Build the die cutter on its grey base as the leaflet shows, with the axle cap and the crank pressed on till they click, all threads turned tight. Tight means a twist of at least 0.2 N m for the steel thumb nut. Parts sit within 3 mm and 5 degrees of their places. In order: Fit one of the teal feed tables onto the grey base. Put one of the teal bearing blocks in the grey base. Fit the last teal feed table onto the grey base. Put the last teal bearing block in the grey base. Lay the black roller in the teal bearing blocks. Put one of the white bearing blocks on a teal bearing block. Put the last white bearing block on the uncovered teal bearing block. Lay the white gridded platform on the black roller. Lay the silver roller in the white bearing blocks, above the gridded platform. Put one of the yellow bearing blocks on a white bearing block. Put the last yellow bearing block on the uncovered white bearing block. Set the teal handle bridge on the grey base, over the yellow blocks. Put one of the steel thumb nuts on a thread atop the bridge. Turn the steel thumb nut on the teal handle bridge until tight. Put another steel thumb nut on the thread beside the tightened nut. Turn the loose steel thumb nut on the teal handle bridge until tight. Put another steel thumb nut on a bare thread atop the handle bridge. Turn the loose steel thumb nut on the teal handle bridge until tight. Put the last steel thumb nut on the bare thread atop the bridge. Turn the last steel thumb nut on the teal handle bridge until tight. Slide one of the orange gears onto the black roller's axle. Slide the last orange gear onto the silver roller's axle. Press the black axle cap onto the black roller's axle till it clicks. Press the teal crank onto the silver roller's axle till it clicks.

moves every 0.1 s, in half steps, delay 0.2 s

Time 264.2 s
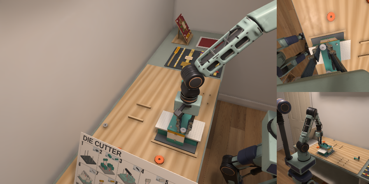C541 R543673386500600500407500537025e611546392

hold
hold
R500496500502498501500
R497472501501494503500
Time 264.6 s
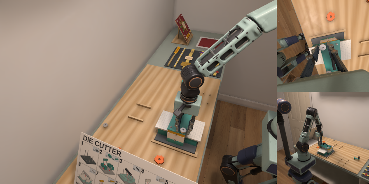C541 R544673386500600500408500538034e610547392

R493450500501488503500
R473454510501478505500
R449472519501468505510e491510523
R433492523503464506500
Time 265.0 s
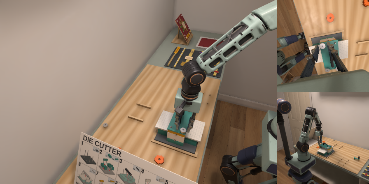C541 R542666387498600501405498532034e614544390

R426504526504464509500
R425510525504464509500
R426512526505464508500
R429514526507464509500
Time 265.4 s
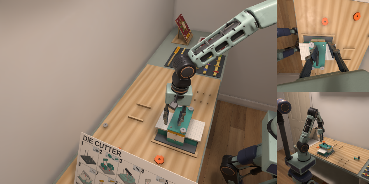C541 R528665392492600502400492505044e607550397

R427512525506464510500
R428512523506466510500e463536532
R429512526507466509500
R428512527509464508500
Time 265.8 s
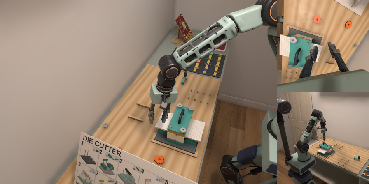C541 R512667397486599503403487478044e598558403

R427510525509464508500
R427512525508466510500
R429514526508466510500
R430516524511466509500
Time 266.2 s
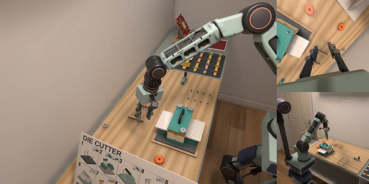C541 R496670403481598504414485452044e589567408

R430518524511464509500e464552518
R430522524511464509500
R431526527511466509500
R434530521512468507500
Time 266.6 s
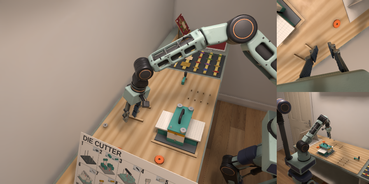C541 R481674409474596505430485430044e581579412

R434534521514466508500
R436538522514466508500
R438538522514468508500
R438540519514466508500
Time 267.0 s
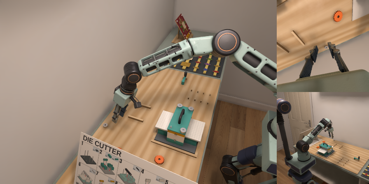C541 R466681414468595507451490413044e572592411

R438538519514466508500
R446534517514472508500
R455528513512478507500
R474514508507488504500
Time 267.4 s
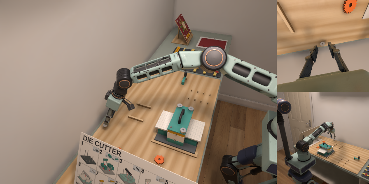C541 R453689419462592507475497403044e565608408

R492504502
hold
hold
R500518500
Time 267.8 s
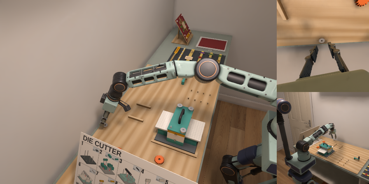C541 R449692420460591508482501402044e563612406

R502534501
R500540500
R500530500
R500520500
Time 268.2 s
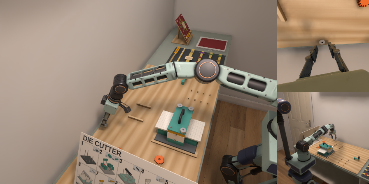C541 R449697420460591508482501402044e563615407

R500510500
hold
R500500500
R500500500500500500460
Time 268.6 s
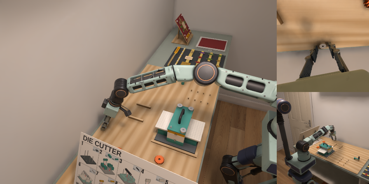C541 R449701420460591508482501402044e562616407

R500500500500500500460
R500500500500500500460
R500500500500500500464
hold
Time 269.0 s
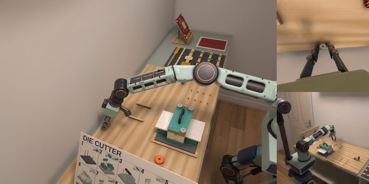C541 R449701420460591508482501402026e562616407

hold
hold
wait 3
R512480495501490498500
R527460490500480496500e523460532
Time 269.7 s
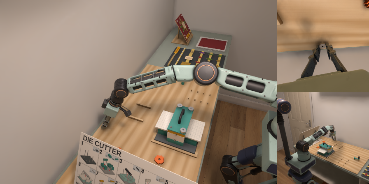C541 R449701420460591508482501402025e562616407

R550452486501472494500e537442547
R568460480500468493500e547432553
R578462474500466493500e553432552
R581464473500464493500
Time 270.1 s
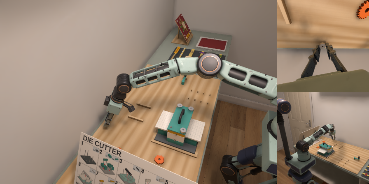C541 R457693418462592503498503400025e570604416

R581468473500464493500
R581468473500464493500
R581468473499464495500
R581468473498464496500e558470539
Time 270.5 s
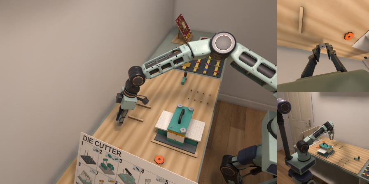C541 R474686412466594494524503403025e582591425

R580470475496464495500
R580470475496464495500
R578468474497464498500
R581468473496464500500
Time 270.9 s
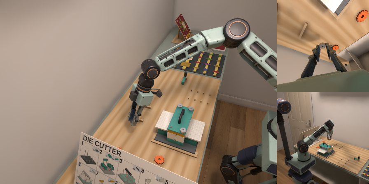C541 R491679406471594485549501413025e595584432

R580468475496464500500e562490532
R580468475495464501500
R580470475495464501500
R581470473494464503500
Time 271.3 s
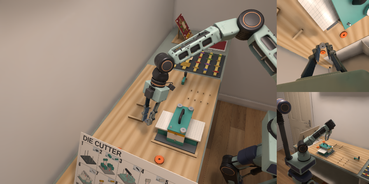C541 R509672400475594476570500429025e609580438

R576468473494464503500
R570474479495468504500e555510525
R549494485496478502500
R526514492496488500500
